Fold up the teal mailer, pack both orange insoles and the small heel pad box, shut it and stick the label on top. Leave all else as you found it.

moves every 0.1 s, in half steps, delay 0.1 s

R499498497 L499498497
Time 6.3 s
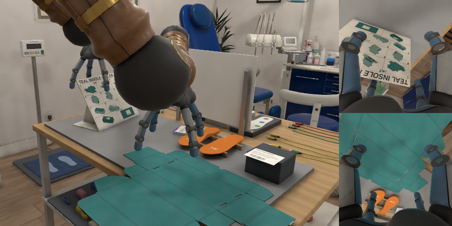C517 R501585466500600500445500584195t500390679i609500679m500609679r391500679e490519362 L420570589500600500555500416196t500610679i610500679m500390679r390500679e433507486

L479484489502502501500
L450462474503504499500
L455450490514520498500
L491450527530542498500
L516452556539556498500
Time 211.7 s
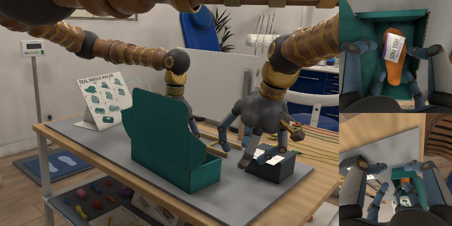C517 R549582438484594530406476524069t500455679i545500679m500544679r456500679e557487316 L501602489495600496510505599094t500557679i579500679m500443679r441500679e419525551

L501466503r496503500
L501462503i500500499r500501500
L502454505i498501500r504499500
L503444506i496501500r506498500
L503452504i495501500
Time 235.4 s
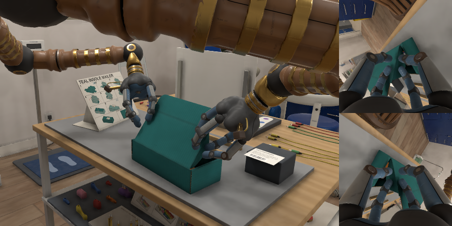C517 R526587454434571525468444577033t500474679i526500679m502527679r471502681e565511336 L478587509515571431429556542034t500526679i526500678m502472680r472499680e365540539

R526532511483500520500r501502499e498528560 L513532523483500520500m495503499
R515520506489500512500e498518542 L506520514491500513500m495504498r501498500
Rm496497499r502501499e500506518 Lm495505497r502499499
R497498496r502501499 Lm495506497
Rm496497499r503501499 Lr503499499
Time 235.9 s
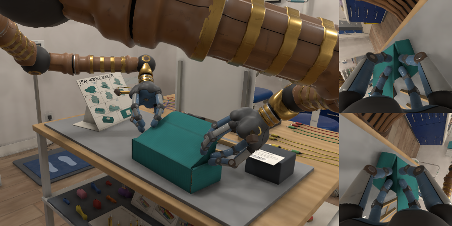C517 R530591456427566519473448581033t500474679i526500679m501527679r472502680e565515343 L480592513508566425423552538034t500526679i526500678m500473679r472499680e373540539

Rr503501498
Rm497497499r503500498 Lr502499499
Rr503500498 Lm496505498r502499499
R494488490505500494500t500495500i505500500m498503499r496501499 L491490495505500494500t500502500i502500500m496502498r499499499
R485470476516500482500t500489500i511500500m498510499r489501500 L474470489516500482500e445494498
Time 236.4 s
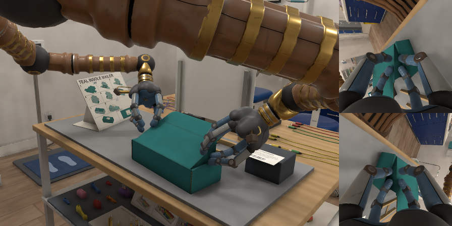C517 R529591455429567519472448580033t500473679i527500679m498526679r474500678e565514342 L480591513509567427424553539032t500526679i526500679m499474679r474500679e371540539

R479454458522500475500t500484500i516500500m499518499r480501500 L454454485522498475500m497501498e415492494
R478446439522500475500t500483500i518500500m502520500r480499501 L438446485522498475500m498500499r499501500e403492487
R478452439520496479500t500483500i519500500m502520501r481499501 L439448491518504478500m500499500
R474466450516488479500t500486500i515500500m502515501r486499501 L456452497516512482500m503498502
R473480470513480480500e499466477 L476462503517520484500m503497502
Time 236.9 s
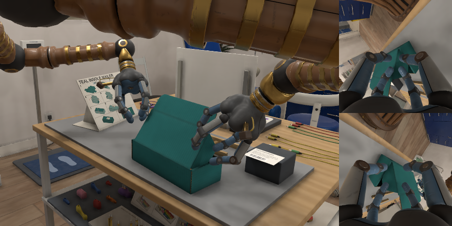C517 R524580443443576531459441570079t500450679i549500679m499549679r450500679e563503318 L467579510523576439436559550034t500528679i528500679m497475677r473500678e348537537

R475490487510476481500e504472505 L493468505519524485500m503498501
R471496494508474480500e507478517 L500472504519526485500
R468496497509472478500e509476523 L503472504519528485500
R466494496510472476500 L503468504520528483500
R466494496510472476500 L504468502520526483500
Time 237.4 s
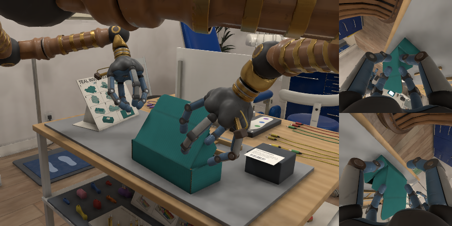C517 R516578440455585526430448549091t500444679i555500679m500555679r444500679e564495321 L466570513522584450463555575036t500528679i528500679m500472679r473500678e349531540

R466496496509474478500 L504470502520526483500
R468496497509474478500 L504472505520526483500
R468496497510472476500 L504472505520526483500e508476511
R468498497510472476500 L505472503520526483500
R470498498509474478500e507476531 L507474499520526483500
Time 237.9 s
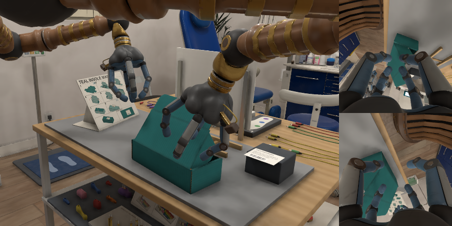C517 R508578440468592524410463523091t500444679i555500679m500555679r444500679e566489328 L468563515524589461492542590036t500528679i528500679m500472679r473500678e350526542

R470498500511474479500e505476534 L508476497520526483500
R470502505510478476500e506482539 L522474489521522491500
R470504509510486472500e507490547 L544468476519514503500
R470506514513496471500e506498557 L569466464519508512500e613432539
R472510519514502469500e506514571 L584472451518504518500e643422532
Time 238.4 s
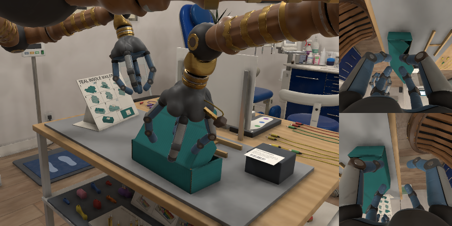C517 R501579442487595529401485505092t500444679i555500679m500556679r444500679e567484339 L478556511521594473509526596036t500528679i528500679m500472679r473500678e364515548

R472510524515506467500 L590474445518502521500e659420520
R471514525516508465500 L591478442518500521500
R471512530516508465500 L591474442519500519500
R471512530516506465500 L591476444518500518500e659436473
R471514530516506465500 L580490451517500516500
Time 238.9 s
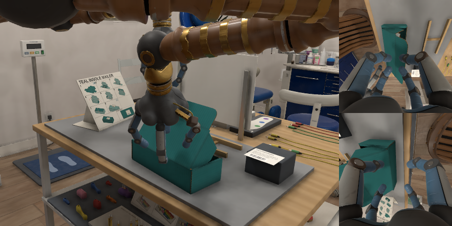C517 R495582451518589542402515510092t500444679i555500679m500556679r444500679e567495366 L502550496501599489507511599036t500528679i528500679m500472679r473500678e408495547

R473516531514508464500 L562510467516500508500
R471516530514508464500 L540518485511500501500
R470516532515508463500 L513512498505500498500
R470516532515508463500 L497502501
R472518533514508464500 L496498500
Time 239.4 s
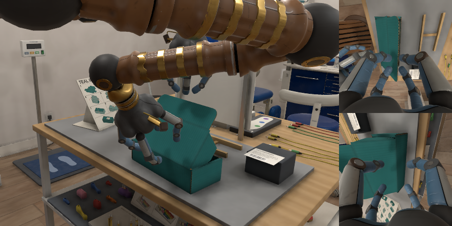C517 R490586459544574551411541519092t500444679i555500679m500556679r444500679e553509402 L512552492496600498506502600036t500528679i528500679m500472679r473500678e423492542

R479518527512506468500
R488520523509504473500e438516576
R495520522509504478500e434462592
R510524528507504486500e446432582
R525528534e481454533
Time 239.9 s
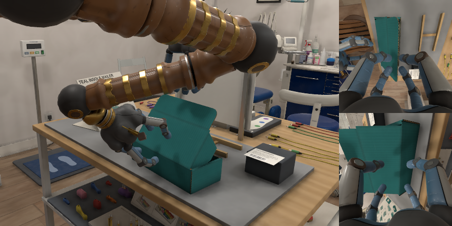C517 R487591469563553556425559529092t500444679i555500679m500556679r444500679e535507426 L512552492497600498507502600036t500528679i528500679m500472679r473500678e422492542

R525520522e505480498
R513506505
hold
hold
hold
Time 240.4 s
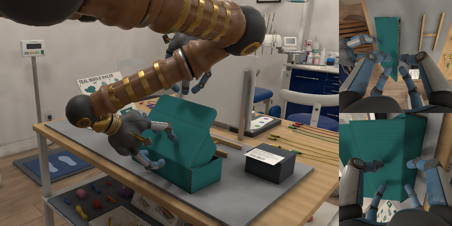C517 R491594472564554555425559529092t500444679i555500679m500556679r444500679e535505426 L512552492497600498507502600036t500528679i528500679m500472679r473500678e422492542

hold
hold
R499500497 L497498496
hold
hold
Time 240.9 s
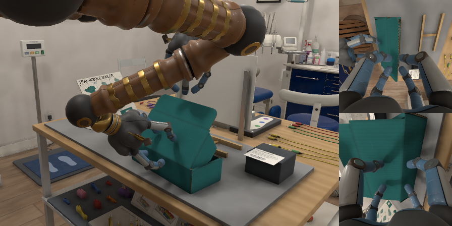C517 R491594472564554555425559529092t500444679i555500679m500556679r444500679e535505426 L511552492497600498506502600036t500528679i528500679m500472679r473500678e422492542

hold
R507498504 L509524505497502501500
R513498509496500503500 L520550513495502504500
R513500509491500509500 L530560520494500508500
R511500506487500516500 L536558526493500510500
R511500506483500520500 L537558528492500511500e536530478
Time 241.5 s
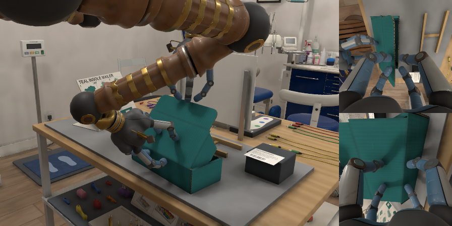C517 R493594474560561552421556525092t500444679i555500679m500556679r444500679e540501422 L517564497491599492507508599036t500528679i528500679m500472679r473500678e427499540

R511502506479500523500 L536560530490500511500e540528476
R509502505477500526500 L533562528490500511500e538528475
R508504506476500528500 L528566524493500510500
R510504507476500528500 L522566518493500510500i500501501
R511504506475500530500 L516564513494500508500m499500501
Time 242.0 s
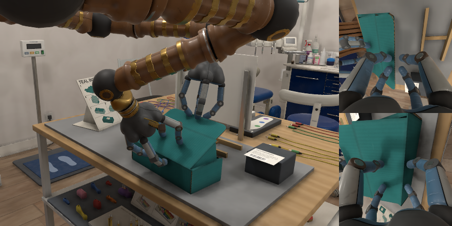C517 R495596476543582536410541515092t500444679i555500679m500556679r444500679e549494411 L526582504479596482506519598036t500528679i527499678m501472678r473500678e437508532

R509506505475500530500 L511562508495500506500
R508506506475500530500e520484465 L509560505495500504500
R508508506477500526500 L506554505495500504500
R506506505482500522500 L503548504498500504500i501500500
R502504501488500514500 L502540501499498502500
